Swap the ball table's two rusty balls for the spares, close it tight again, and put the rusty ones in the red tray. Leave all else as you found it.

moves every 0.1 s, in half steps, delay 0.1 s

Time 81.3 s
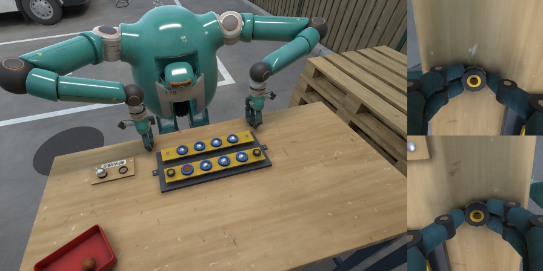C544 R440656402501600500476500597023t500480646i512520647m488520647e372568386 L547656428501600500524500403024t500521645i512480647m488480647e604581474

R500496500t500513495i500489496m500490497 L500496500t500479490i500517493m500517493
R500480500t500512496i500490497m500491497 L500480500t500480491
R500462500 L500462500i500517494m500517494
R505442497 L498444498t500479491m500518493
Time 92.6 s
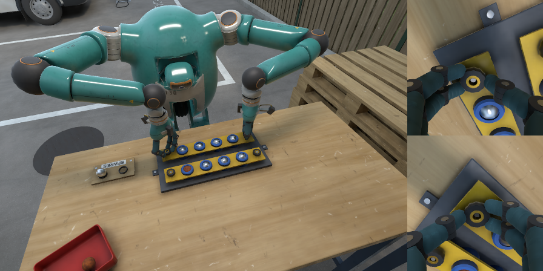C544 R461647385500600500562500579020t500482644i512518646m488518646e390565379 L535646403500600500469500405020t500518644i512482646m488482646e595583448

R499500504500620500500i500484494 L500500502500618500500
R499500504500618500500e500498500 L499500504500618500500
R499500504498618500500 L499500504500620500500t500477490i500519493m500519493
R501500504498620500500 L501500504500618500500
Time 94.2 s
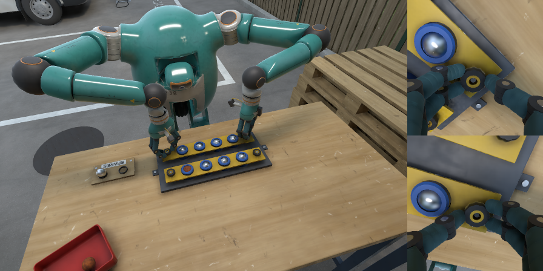C544 R462647386500600500413500451022t500480645i512520647m488519646e390565379 L536646404500600500565500576022t500519645i512481647m488480646e596578448

R500500500500504500500
Ri500502500m500502500 Li500499499
R500500500 Lm500499499
R500500500500492500500t500499500i500501500 L500500500500492500500
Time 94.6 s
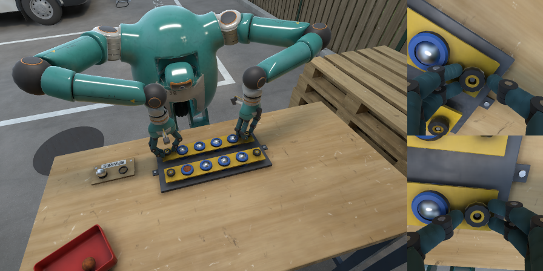C544 R462647386500600500408500461028t500478645i512522647m488522646e390565379 L536646404500600500573500568027t500522645i512478646m488478646e596578448

R500496502500450500500t500498500i500501500m500501500 L498496500500450500500
R500492502500406500500e498492502 L498492500500404500500
R498490502500384500500t500498500i500501500e498490502 L498492502500384500500t500501500m500500501
R498492502500380500500e496494501 L498492502500382500500t500502500i500499501m500499501
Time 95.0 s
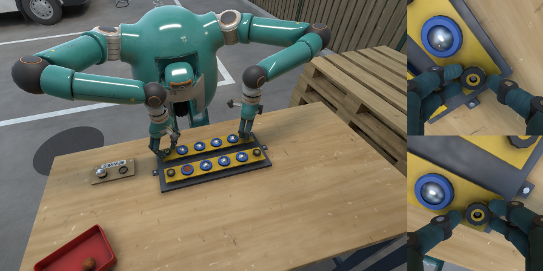C544 R462646386500600500436500423030t500476645i512523647m488523646e390564379 L536645404500600500534500594028t500522645i512478646m488478645e596578448

R498498502502380500500e496500501 L498496500500380500500
R498498500502380500500 L498498498500378498500
R498500500500380500500 L498500500500380500500t500501500i500499500
R496502499500380500500e498500500 L498502500500380500500m500499500
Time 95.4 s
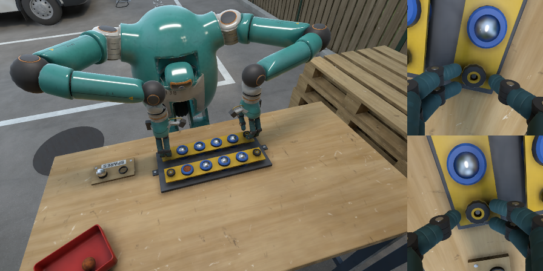C544 R461645386500600500520500402032t500475645i512524647m488523646e390564380 L535645404500600500448500585030t500524645i512477647m488477646e596578448

R496500497500380500500 L498500498500380500500
R498500498502380500500 L498500498500380500500e498500498
R500500498502380500500 L498500498500380500500
R500500498500380500500 L500500498500380498500
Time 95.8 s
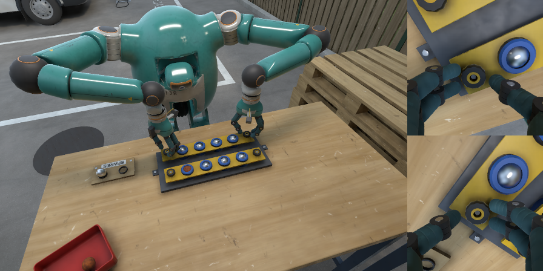C544 R461645386500600501589500454032t500475645i512524647m488523646e389564380 L535645403500600500401500512032t500525645i512476646m488476646e596579448

R498500498500380500500e502498500 L500500498500380498500
R498500498500380500500 L501500496498380500500
R500500498500380500500 L502500498498380500500
R502500498500380500500e504500499 L502500500500380500500e500500502
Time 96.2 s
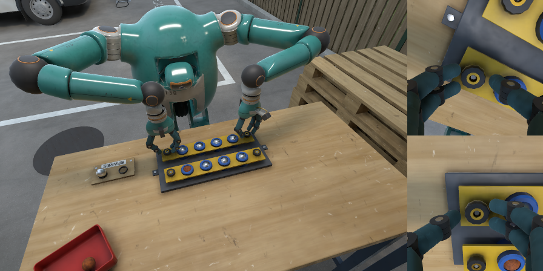C544 R461645385500600500591500541032t500475645i512524647m488523646e389564380 L535645403500600500428500430032t500525645i512476646m488476646e595581448

R502500498500378500500 L502500498500380500500
R502500498500378502500 L502500498500380500500
R502502498500380502500 L502502500500378500500
R502500498502380500500e504498499 L502500500500380500500e502500502
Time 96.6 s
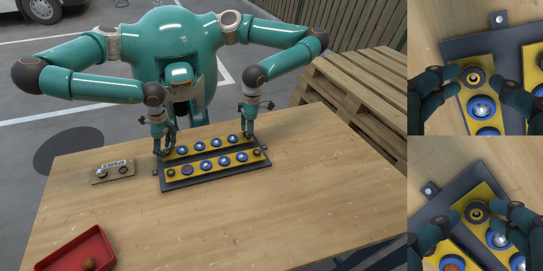C544 R461645385500600500524501597032t500475645i512524647m488523646e389565380 L535645403500600500510500400032t500525645i512476646m488476646e595581448

R502504500502380500500 L502504500500380500500
R502506500500380500500t500504500i500495500m500496500 L502506502500380500500t500497500i500504500m500504500
R502508502500386500500e502504498 L502508502500386500500t500496500i500505500
R502506502500398500500t500504500i500495500m500496500e504500499 L502506502500398500500m500504500
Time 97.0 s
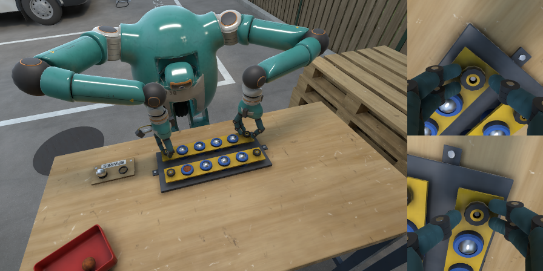C544 R461646385500600500440500580028t500477645i512522647m488522646e390566379 L536646403500600500584500445029t500523645i512477646m488477646e596582448

R502504502500436500500t500499500i500499500m500501500 L500504500500438500500t500496500i500504500m500499500
Rt500512495i500490496m500491497 L500502500500478500500t500493498i500506498m500506498
Rt500524489i500480492m500482493 L500500498500496500500t500481492i500515494m500516494
Rt500520492i500483494m500485495 Lt500471484i500524489m500525490
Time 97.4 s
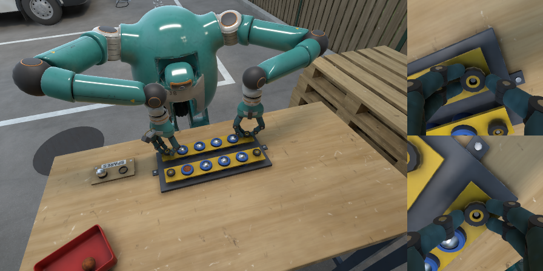C544 R462647385500600499414500552021t500480644i512519646m488518646e390566379 L536646403500600500598500480022t500519645i512481646m488479646e596584449

R500500498500508500500t500520491i500482493m500485494 L500500500500508500500t500474487i500521491m500521492
R498500498500550500500t500519492i500483494m500486495 L500500498500550500500t500479490i500518493m500518494
R498500498500594500500t500518492 L498500498500594500500t500482492i500516494m500515495
R498500498500614500500i500484494m500487495e500498502 L498500498500614500500t500483493i500516495e498490498
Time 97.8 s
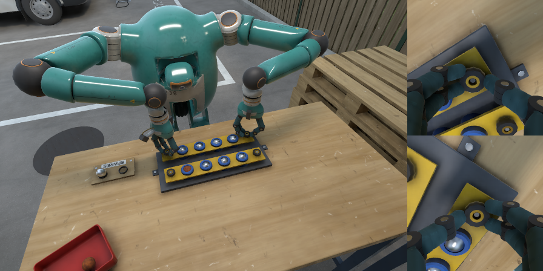C544 R462647385500600500430500572020t500481644i512518646m488518645e390566379 L536646403500600500590500456019t500518644i512482646m488481646e596584449

R498500500500618500500 L498500498500618500500i500515495
R496500499498618500500t500517493 L498500500500618500500
R496500499498620500500i500485495e498498500 L498500500500620500500
R496500501500620500500 L498500500500620500500t500483493m500514496
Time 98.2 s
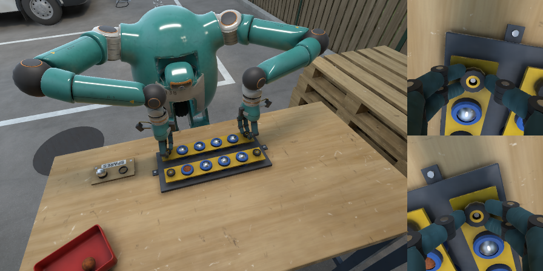C544 R461647385500600500510500599020t500481644i512518646m488518645e390566379 L536646403500600500524500403020t500518644i512482646m488481646e595582448

R496500501500620500500t500520491i500483493m500485494 L498500500500618500500t500484493i500514495m500513496
R498500502500618500500t500521490i500482493m500484494e498498502 L498500502500618500500e498490498
R497500504500618500500t500523489i500480492m500482493 L498500502500620500500t500484494i500513496
R497500504500620500500t500525488i500479491m500481492 L498500502500620500500t500485494
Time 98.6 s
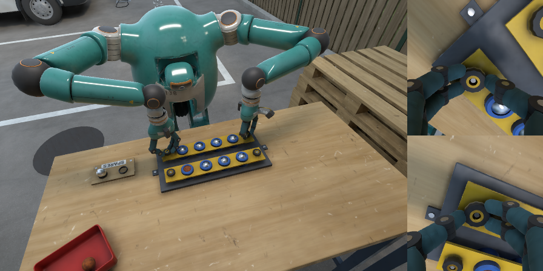C544 R461647385500600500584500555020t500481644i512518646m488518645e389566379 L535646403500600500440500420020t500518644i512482646m488481646e595581447

R499500504500620500500 L499500504500620500500
R499500504500620500500t500524488e502496500 L499500504500618500500m500512496
R499500504498618500500 L499500504500618500500t500485494
R501500504498618500500 L501500504500620502500i500512496
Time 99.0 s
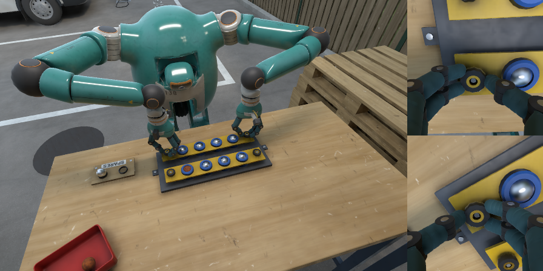C544 R461647385500600500595500469019t500482644i512518646m488518645e389566380 L535646403500600500400500496020t500519644i512482646m488481646e595580447

R501500504500620500500 L501500504502620500500t500486495m500511497e502490502
R503500505500620500500 L502500502500620500500
R504500503500618500500e504498499 L502500502500618500500t500483493i500514495m500513496
R504500503500618500500 L504500503500618500500t500484494i500513496m500512496
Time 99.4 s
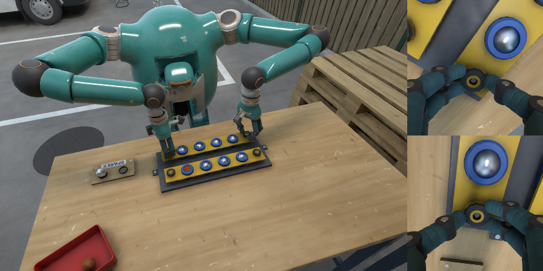C544 R461647386500600500536500407019t500482644i512518646m488518645e389567380 L535647403500600500434500575020t500519645i512482646m488481646e595579448

R504500501500620500500 L504500503502620500500t500487495i500510497m500510497
R504500501500620500500e502498498 L504500501502620500500t500485494i500512496m500511496
R504500501498620500500t500518492i500484494m500485495 L504502501500618500500t500488496i500510497m500509497e500490500
R504500501498618500500t500506498i500494499m500495499 L504502501500618500500t500496499i500503499m500503499
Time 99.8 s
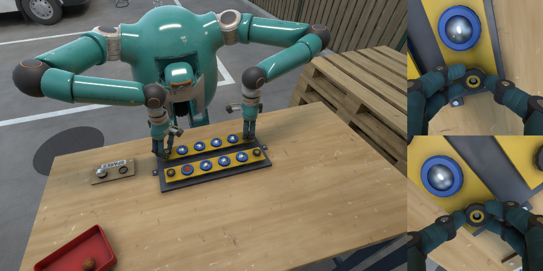C544 R461647386500600500450500413019t500482644i512518646m488518645e390567379 L535647404500600500517500599020t500519645i512482646m488481646e596579448

R502500498500610500500t500499500i500501500m500501500 L504500501500612500500t500501500i500499500m500499500
R502500498500570500500t500498500i500502500m500502500 L502502498500570500500t500502500i500498500m500498500
R502500500500526500500t500498500i500502500m500502500 L500502500500526500500t500504500i500497500m500497500
L500500500
